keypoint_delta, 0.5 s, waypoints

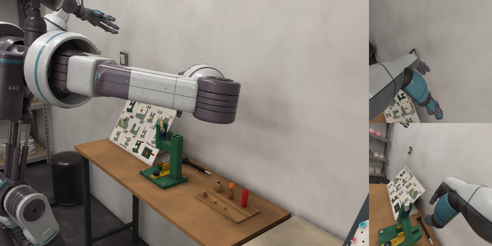R 5 492 1582, -13 94 30, 12 -29 95, 22, tips 22 29 153, 22 88 154, 9 54 92. L -365 192 2080, 96 27 -9, 4 -44 -90, 119, tips 21 14 152, 30 -130 154, 6 -130 154. Base. Camera 837, 2 33 94, 100 -5 0

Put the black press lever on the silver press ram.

R555573506436471544483475535t500500500i500500500m500500499 L500500500t500500500m500500500 B500500500
